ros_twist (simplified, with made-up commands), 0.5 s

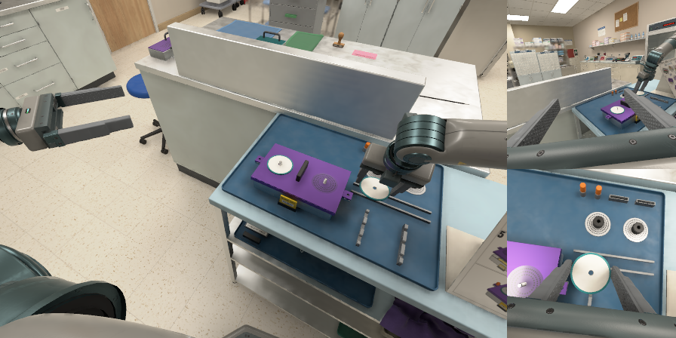R 606 -165 86, 37 -7 -93, -18 -98 0, 79. L 448 437 306, 72 -69 -7, -69 -72 4, 128. Base. Camera 128 27 601, 62 21 -76, 32 -95 0

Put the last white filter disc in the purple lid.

right_twist: {linear: {x: -0.024, y: 0.196, z: 0.040}, angular: {x: 0.00, y: 0.00, z: 0.00}}
right_gripper: {position: 0.074}
left_twist: {linear: {x: 0.000, y: 0.000, z: 0.000}, angular: {x: 0.00, y: 0.00, z: 0.00}}
left_gripper: {position: 0.128}
cmd_vel: {linear: {x: 0.000, y: 0.000}, angular: {z: 0.000}}
